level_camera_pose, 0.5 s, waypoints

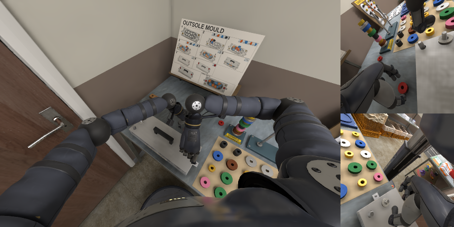R 93 512 187, 0 100 1, -11 1 -99, 25, tips 17 19 107, 16 74 107, 6 44 74, -10 41 66, -22 39 59. L 94 592 356, 0 100 0, -99 0 11, 46, tips 15 -17 124, 24 -78 125, 6 -78 125, -10 -40 66, -21 -39 59. Base. Head -14 52. Camera 630, 0 79 61, 100 0 0
R523628297500600501489501401025t500500500i500500500m500500500r500500500l500500500 L524648339500600500401500511046t500500500i500500500m500500500r500500500l500500500 B500500500 E500500

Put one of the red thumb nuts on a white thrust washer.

Rr500500499l501500500 L523651339500600500401500511036t500495500i500505500m500505500
